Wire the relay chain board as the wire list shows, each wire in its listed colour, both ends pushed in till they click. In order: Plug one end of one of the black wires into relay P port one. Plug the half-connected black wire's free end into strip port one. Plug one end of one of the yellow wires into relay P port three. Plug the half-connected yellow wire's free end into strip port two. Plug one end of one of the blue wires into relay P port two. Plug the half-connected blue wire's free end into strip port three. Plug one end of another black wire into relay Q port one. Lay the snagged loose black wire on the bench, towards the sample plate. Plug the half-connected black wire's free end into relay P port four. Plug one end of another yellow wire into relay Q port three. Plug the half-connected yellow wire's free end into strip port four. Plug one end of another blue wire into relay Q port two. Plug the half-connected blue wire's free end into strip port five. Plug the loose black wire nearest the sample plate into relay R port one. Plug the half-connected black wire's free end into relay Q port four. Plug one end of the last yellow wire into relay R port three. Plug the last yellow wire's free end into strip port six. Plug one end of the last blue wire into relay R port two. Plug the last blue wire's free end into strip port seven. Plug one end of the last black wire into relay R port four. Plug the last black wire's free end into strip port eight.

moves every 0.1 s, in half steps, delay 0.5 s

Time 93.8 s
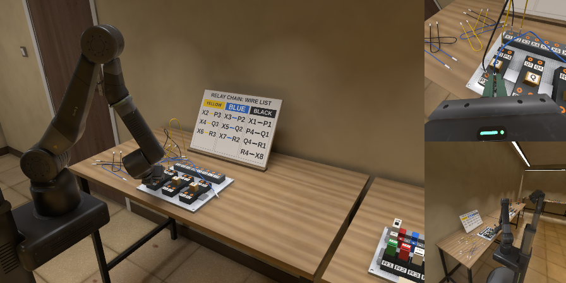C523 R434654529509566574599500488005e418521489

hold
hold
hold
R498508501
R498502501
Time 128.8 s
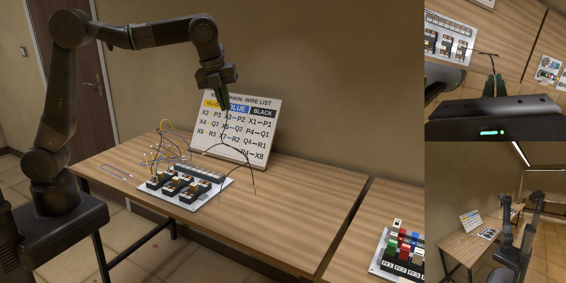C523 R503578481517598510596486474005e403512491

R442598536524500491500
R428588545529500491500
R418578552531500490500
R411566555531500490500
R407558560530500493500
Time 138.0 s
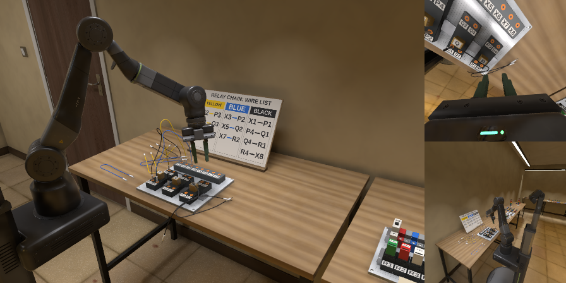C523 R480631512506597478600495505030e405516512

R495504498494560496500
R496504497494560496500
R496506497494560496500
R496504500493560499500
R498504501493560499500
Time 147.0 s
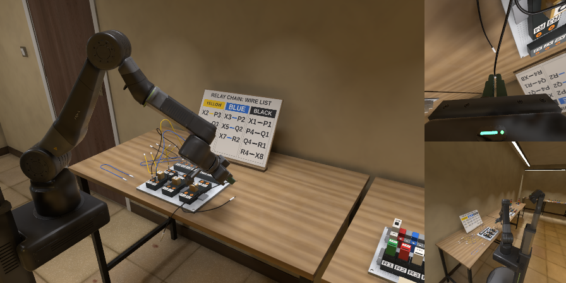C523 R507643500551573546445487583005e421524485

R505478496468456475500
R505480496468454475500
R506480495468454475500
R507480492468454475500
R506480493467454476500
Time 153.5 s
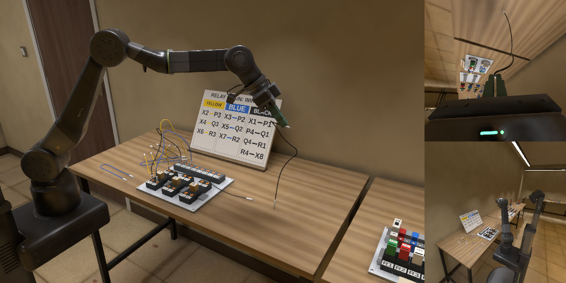C523 R545584474556582490517500598005e421524492

R554514558499516494500
R564526565498522492500
R556558553498528490500
R537590531498532490500
R512610501495534489500
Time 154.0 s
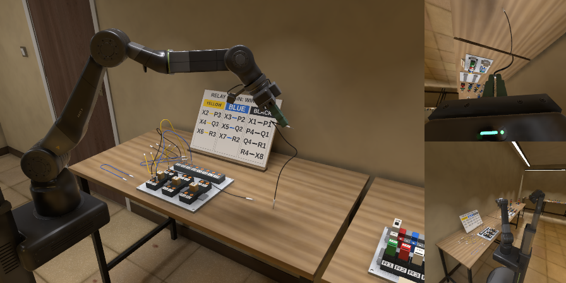C523 R548584476557582489519500598005e424526495

R491614476494536487500
R478612457494538487500
R474608446493538490500
R474604437491538491500
R473600429491538491500
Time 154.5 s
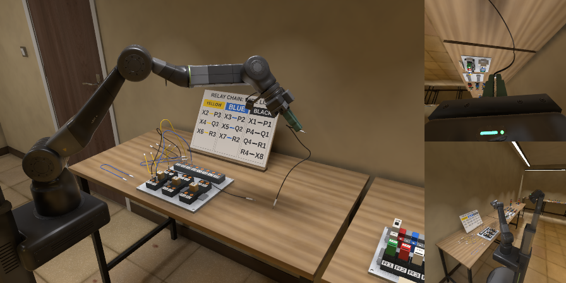C523 R561600489558577473543500590005e437541504

R473594424491536491500
R476592421492534493500
R485590421492532493500
R493586419493528494500
R501574427494522496500
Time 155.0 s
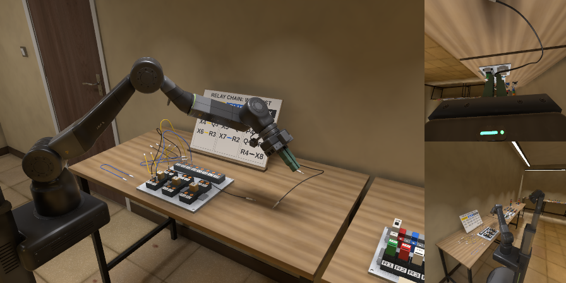C523 R556630475551569448571501570005e445551503

R507560435496516497500
R511546448
R512534461
R506516480
R499504494
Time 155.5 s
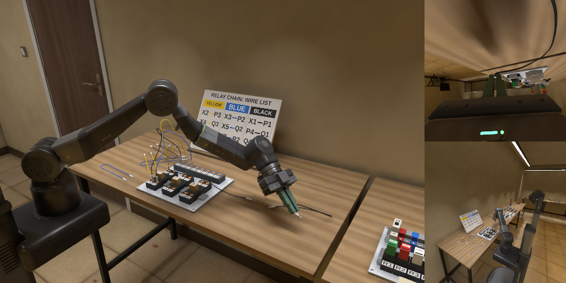C523 R553655454537562431588500547005e455571496

hold
hold
hold
R497496499497500499513
hold
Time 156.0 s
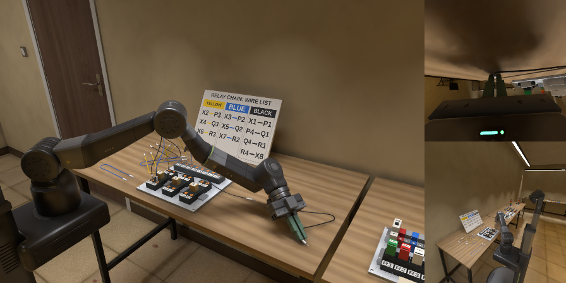C523 R555665443534561428591500542005e459580491

R497498499500500500500
hold
hold
hold
R498490501500500500504
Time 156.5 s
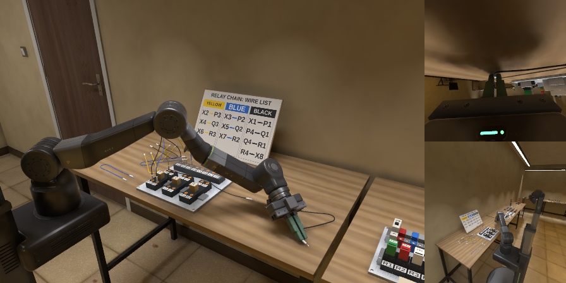C523 R555665443534560427591500542007e459581491

R498476501
R498460501500500500504
R497448499
R497456499
R497476499
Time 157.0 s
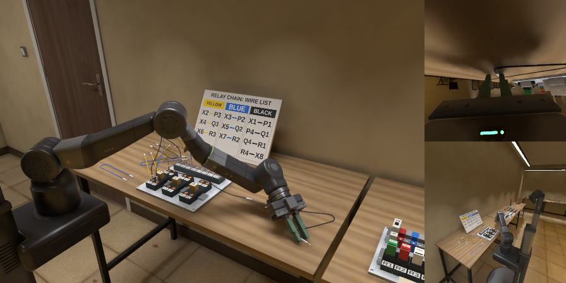C523 R555665443534560428591500542022e459580491

hold
hold
R482490518
R465480539502498499504
R450470559508490503500
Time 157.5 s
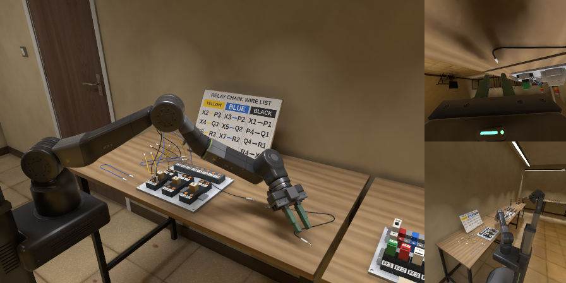C523 R556655443534560428590500543026e457574492

R440468570518482509500
R435464582525472515500
R430462586528466518500
R431462588528462522500
R434464584528462527500
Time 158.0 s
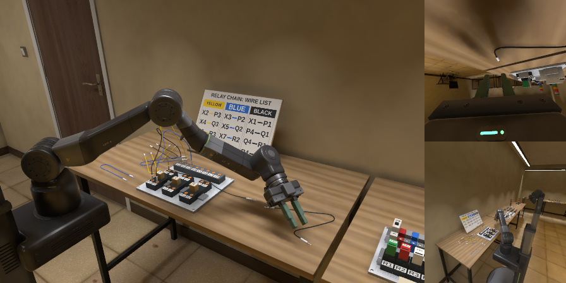C523 R551652449535561429590500544026e453565495

R437468583526462527500
R437468583524462528500
R435466586523464529500
R430464591521464530500
R434464589516468528500
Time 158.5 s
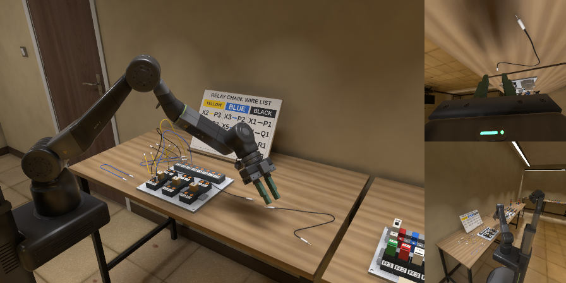C523 R534643471540580456573500568030e436539500

R439466582513474523500
R447472570507484514500
R457476554503492507500
R474486530
hold
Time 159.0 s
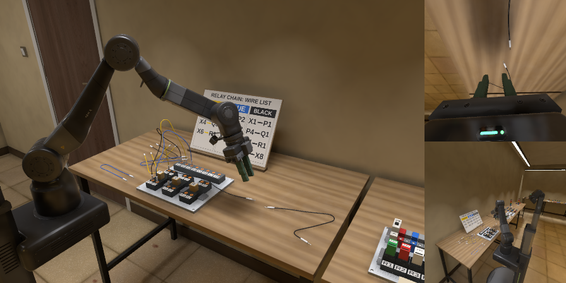C523 R516634494527595486547500588030e423526504

R498498501
hold
hold
hold
R504516509494502487500
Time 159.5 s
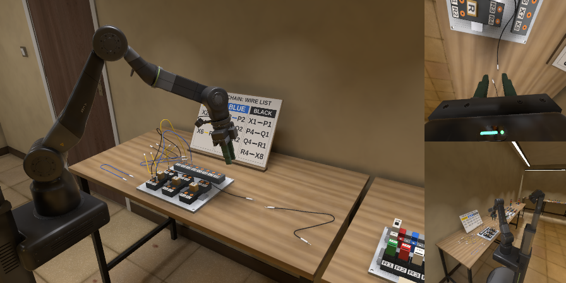C523 R506629508520598492537500593030e416522507

R509534520489502472496
R509538524486502467500
R508530523486502467500
R507526519489500472500
R503522516491500476500
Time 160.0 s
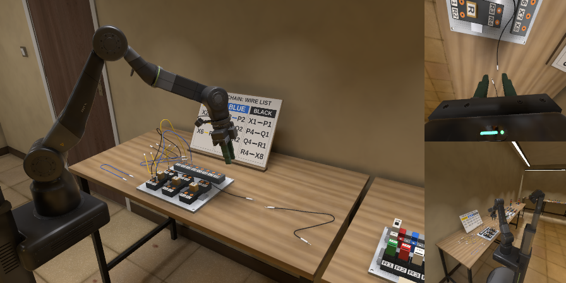C523 R507630509523597490538500593030e416522508

R502516514492500477500
R502514513493500481500
R502514510493500481500
R502516510493502481500
R504520514492502479500
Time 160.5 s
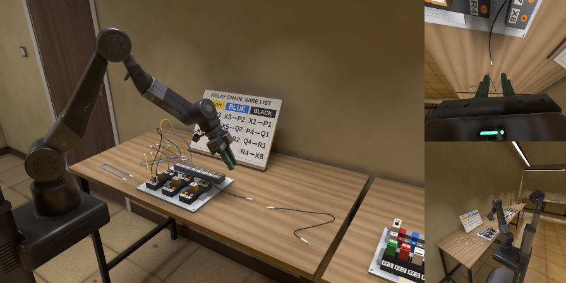C523 R510639514547586479539501592026e418525514

R506524517492500479500
R508530521493500481500
R508532523495500485500
R508520516498500490500
hold
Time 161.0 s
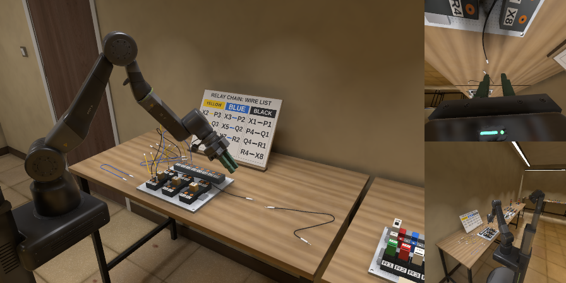C523 R511644518561574473540500592026e422529516

R497496499
hold
hold
hold
R502502490499500498496
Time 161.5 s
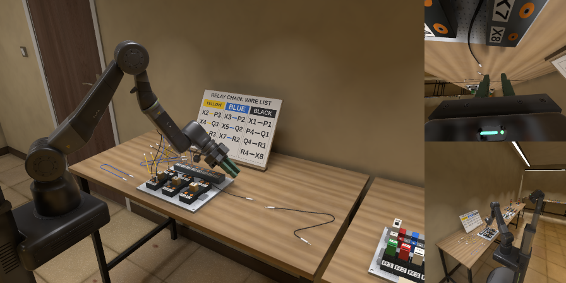C523 R513650522569566470540500591026e428536519

R507508481
R512516470
R515520466
R517522461499500498500
R518524458
R519526460499498498500
